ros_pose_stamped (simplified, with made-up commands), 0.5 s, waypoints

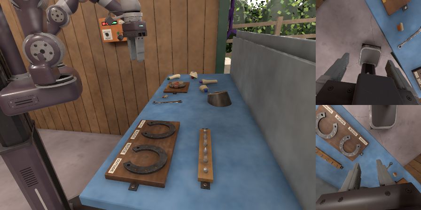R 355 -243 302, -1 1 -100, -14 99 1, 40. L 507 115 238, 0 0 -100, 0 -100 0, 94. Base. Camera 73 -873 390, 45 80 -40, 85 -52 -8
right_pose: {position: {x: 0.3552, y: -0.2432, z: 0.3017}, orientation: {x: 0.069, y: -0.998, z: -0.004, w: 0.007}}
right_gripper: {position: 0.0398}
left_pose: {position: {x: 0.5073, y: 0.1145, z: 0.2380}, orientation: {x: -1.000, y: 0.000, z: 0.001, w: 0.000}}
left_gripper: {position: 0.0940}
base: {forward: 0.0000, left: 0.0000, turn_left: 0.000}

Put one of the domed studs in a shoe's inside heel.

right_pose: {position: {x: 0.4266, y: -0.3598, z: 0.1633}, orientation: {x: 0.352, y: -0.936, z: -0.002, w: 0.003}}
right_gripper: {position: 0.0250}
left_pose: {position: {x: 0.5078, y: 0.1138, z: 0.2380}, orientation: {x: -1.000, y: 0.000, z: 0.000, w: 0.000}}
base: {forward: -0.0001, left: 0.0000, turn_left: 0.000}
